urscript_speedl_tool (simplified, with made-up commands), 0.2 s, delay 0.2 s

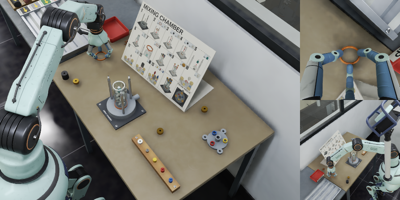R -253 1218 1175, 0 100 0, 77 0 64, 42, tips 0 -28 145, 25 14 146, -27 15 145. Base. Camera 1235, -1 81 59, 100 1 0

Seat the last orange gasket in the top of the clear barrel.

speedl(in_tool([-0.064, -0.021, -0.171, 0.02, -0.03, -0.17]), a=5)
rq_move(207)
set_thumb([0.000, 0.000, 0.000])
set_index([0.000, 0.000, 0.000])
set_middle([0.000, 0.000, 0.000])
set_base([0.000, 0.000, 0.00])
